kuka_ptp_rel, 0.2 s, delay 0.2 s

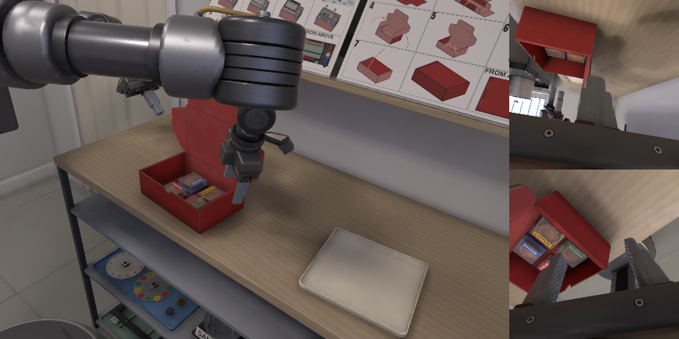R joints 96 63 -114 109 -61 6 -14, 456 -385 936, 3 25 -97, -51 -83 -23, 70. L joints 70 27 -81 88 -47 10 56, 553 7 959, 0 -77 -64, 100 -1 0, 0. Torso joints 795. Base. Camera -77 -866 1417, 67 53 -52, 65 -75 7

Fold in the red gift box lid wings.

R: PTP_REL {A1 -1.44, A2 -0.11, A3 0.75, A4 -8.89, A5 -0.78, A6 9.28, A7 1.61}
L: PTP_REL {A1 0.01, A2 -0.05, A3 -0.01, A4 -0.06, A5 -0.01, A6 0.00, A7 0.00}
